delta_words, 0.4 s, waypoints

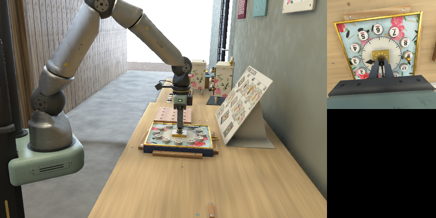R 74 374 1103, 1 100 0, 11 0 99, 15. Base. Camera 453, 1 28 96, 100 -3 0

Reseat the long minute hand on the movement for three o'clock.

R up 1 tipaway 0 close 15 B500500500
